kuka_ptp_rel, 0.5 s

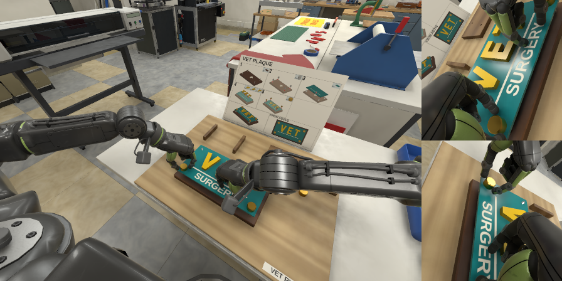R joints 92 17 -101 118 56 -53 53, 350 93 71, 1 1 -100, 48 87 1, 20, tips 15 22 124, 15 71 125, 6 44 75, -10 40 66, -21 39 60. L joints 65 83 -74 127 87 -49 -7, 376 254 74, 0 0 -100, -65 76 0, 15, tips 13 -25 124, 19 -66 126, 7 -44 70, -10 -42 63, -22 -41 56. Torso joints 407. Base. Camera 94 34 529, 65 29 -70, 40 -92 0

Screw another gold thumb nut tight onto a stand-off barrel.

R: GRIP(18.9)
R: SET_thumb({thumb_x -1.7, thumb_y 0.4, thumb_z 0.3})
L: GRIP(0.0)
L: SET_thumb({thumb_x -3.8, thumb_y -14.2, thumb_z -2.1})
L: SET_index({index_x 2.1, index_y 14.6, index_z -3.0})
